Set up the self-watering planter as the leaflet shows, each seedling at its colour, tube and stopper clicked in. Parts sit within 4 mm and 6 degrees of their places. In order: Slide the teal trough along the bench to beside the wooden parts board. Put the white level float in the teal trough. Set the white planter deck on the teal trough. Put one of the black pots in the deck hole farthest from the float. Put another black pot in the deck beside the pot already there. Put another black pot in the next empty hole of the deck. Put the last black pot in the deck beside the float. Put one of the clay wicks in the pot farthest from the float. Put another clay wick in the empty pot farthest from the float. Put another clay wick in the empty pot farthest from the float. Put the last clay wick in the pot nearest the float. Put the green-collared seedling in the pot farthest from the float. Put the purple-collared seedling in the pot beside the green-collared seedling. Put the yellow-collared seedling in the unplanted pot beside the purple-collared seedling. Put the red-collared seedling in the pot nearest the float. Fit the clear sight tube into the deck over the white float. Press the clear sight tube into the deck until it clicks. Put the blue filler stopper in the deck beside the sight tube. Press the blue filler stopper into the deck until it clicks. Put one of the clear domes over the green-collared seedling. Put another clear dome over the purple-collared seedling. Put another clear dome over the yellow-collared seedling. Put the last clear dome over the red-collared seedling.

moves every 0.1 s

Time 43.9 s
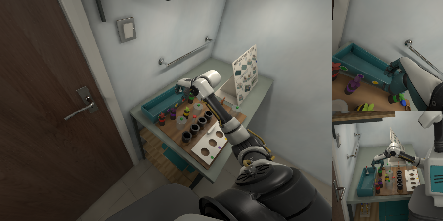C548 R521620389487598515437480575023t515527625i523565626m506565626r490540566l479539559e579608299 E472545

R492498452502481503500t500502500i500499500m500500499
R493499455502482503500
R494499464502486503500i500501500
R495499475501490503500
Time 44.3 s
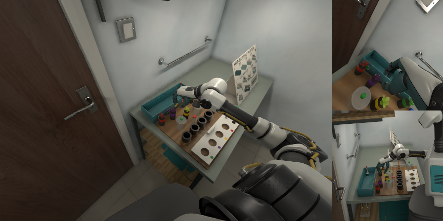C547 R518620371481597515422476557020t515529625i523564626m506564625r490540566l479539559e601588293 E472545

R496499487501494502500
hold
hold
hold
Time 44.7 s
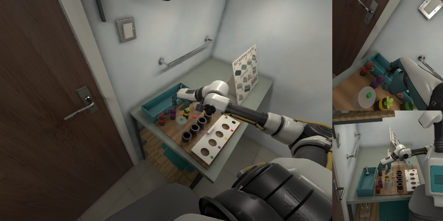C547 R517620368478597515419474553021t515529625i523564625m506565625r490540566l479539559e606579293 E472545

hold
hold
hold
R498499500
R498499501
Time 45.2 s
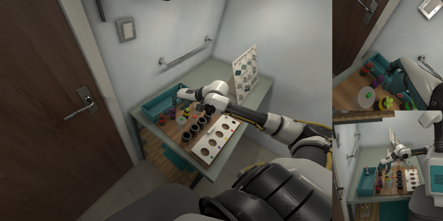C547 R517620368478597515419474553021t515529625i523564625m506565625r490540566l479539559e605579293 E472545

hold
R498499500
hold
hold
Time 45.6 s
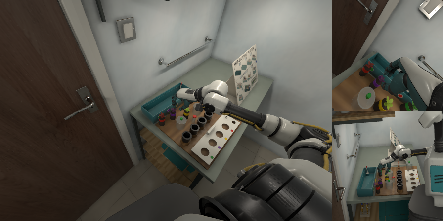C547 R517620369478596515419474553021t515529625i523564625m506565625r490540566l479539559e604582293 E472545

B500499498
B495496492
B486490482
B477484472
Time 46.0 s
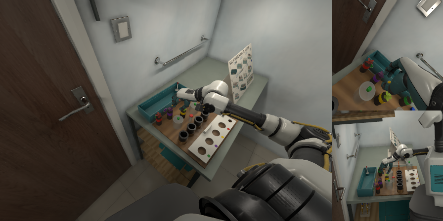C548 R518621368479597514419474553021t515529625i523564625m506565625r490540566l479539559e605581293 E472545

R504497496500500501500 B471479464
B468477461
B468478461
B471480464
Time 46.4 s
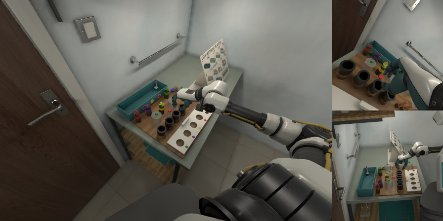C547 R517621369478596514420473553021t515529625i523564625m506565625r490540566l479539559e601580296 E472545

B477485472
B485490482
hold
hold
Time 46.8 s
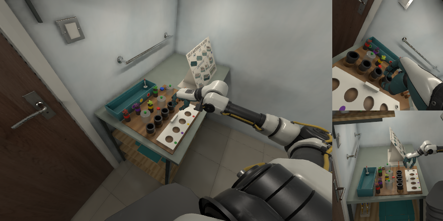C547 R516620369478596515420473553021t515529625i523564625m506565625r490540566l479539559e603582294 E472545

hold
hold
hold
hold
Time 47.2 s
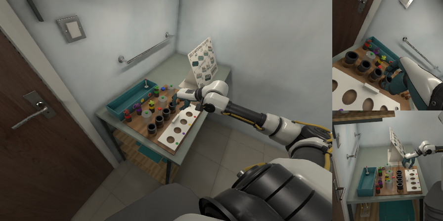C548 R517620368478596514420474553021t515529625i523564625m506565625r490540566l479539559e605581293 E472545

hold
hold
hold
hold
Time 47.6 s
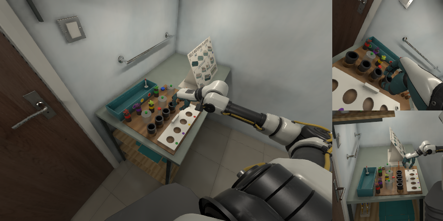C547 R517620369478596514420474553021t515529625i523564625m506565625r490540566l479539559e605581293 E472545

hold
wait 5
R498508499
R498518499
R497533500
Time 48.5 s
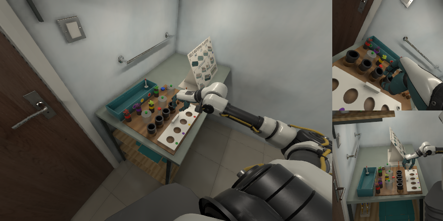C547 R517624368478596514420474553021t515529625i523564625m506565625r490540566l479539559e603587292 E472545

R498540501500500499500
R497542500
R498536499
R499527499
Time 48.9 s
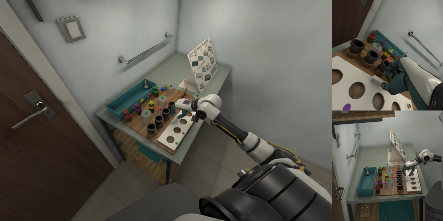C547 R516639369478597514419474553021t515529625i523564625m506565625r490540566l479539559e593606285 E472545

R500520499
R499511500
hold
hold
